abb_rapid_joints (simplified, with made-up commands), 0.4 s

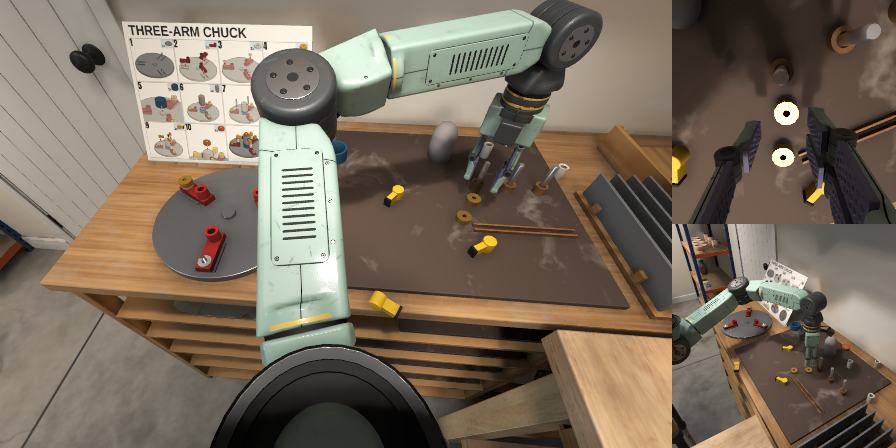R joints -10 110 85 89 70 95 -46, 654 -325 951, -1 0 -100, -56 -83 0, 42. Torso joints 613. Camera 232 -5 1337, 63 -4 -78, -6 -100 0
MoveAbsJ [-9.7,109.6,85.3,88.8,70.2,95.0,-46.5], v10, fine, tool0;
g_MoveTo 41.6;
Set_torso [613.3];

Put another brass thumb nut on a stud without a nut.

MoveAbsJ [-10.0,108.1,86.6,90.6,71.7,92.8,-47.0], v60, fine, tool0;
Set_torso [612.4];
